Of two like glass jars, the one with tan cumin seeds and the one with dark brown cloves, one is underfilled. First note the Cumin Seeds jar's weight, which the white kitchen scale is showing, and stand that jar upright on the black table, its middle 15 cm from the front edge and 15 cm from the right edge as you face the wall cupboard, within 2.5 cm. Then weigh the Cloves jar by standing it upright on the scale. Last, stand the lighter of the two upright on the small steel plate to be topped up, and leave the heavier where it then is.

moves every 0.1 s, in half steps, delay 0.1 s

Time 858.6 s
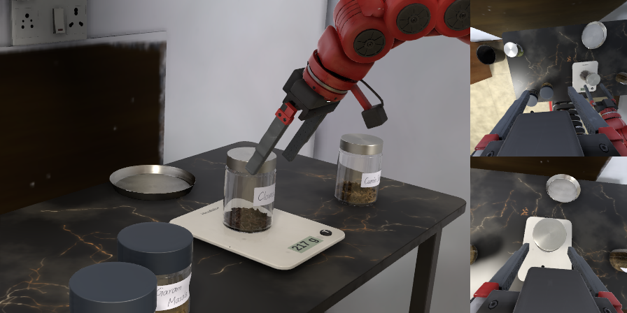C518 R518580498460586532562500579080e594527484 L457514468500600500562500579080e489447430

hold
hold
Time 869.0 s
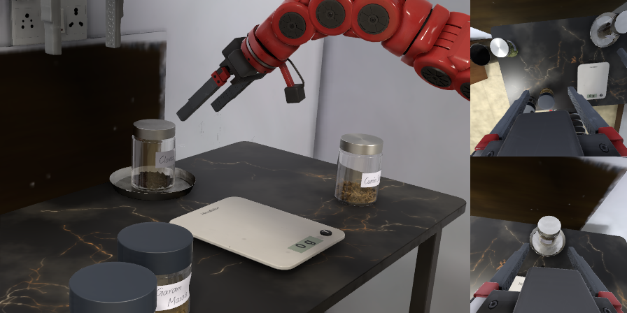C518 R489573539442571540557500582080e576537497 L457539468500600500562500579080e489472430

hold
hold
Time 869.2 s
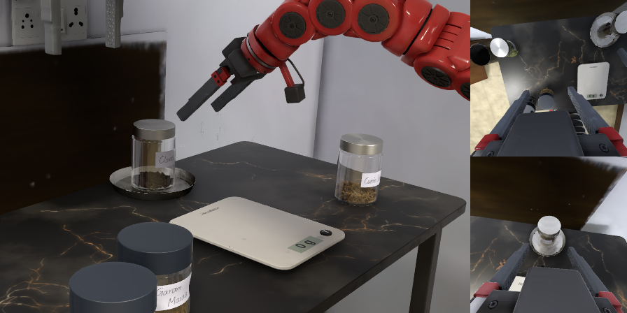C518 R489573539442571540557500582080e576537497 L457539468500600500562500579080e489472430

hold
hold
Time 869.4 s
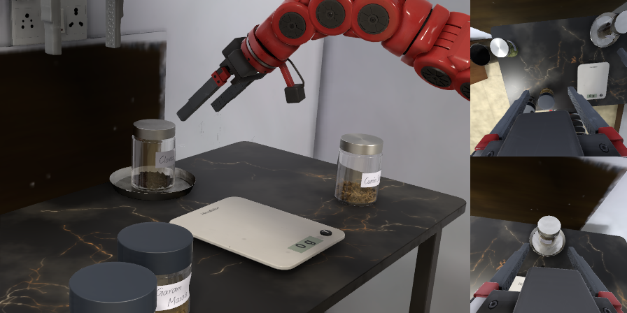C518 R489573539442571540557500582080e576537497 L457539468500600500562500579080e489472430

done
